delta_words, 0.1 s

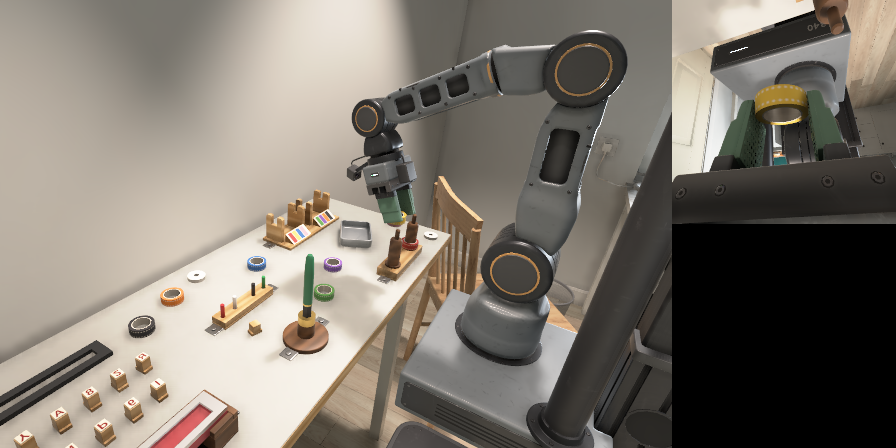R 148 323 732, 33 91 -27, 62 1 79, 40. Base. Camera 494, 3 44 90, 100 -7 0

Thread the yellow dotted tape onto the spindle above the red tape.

R right 17 down 1 away 53 tipaway 0 close 5
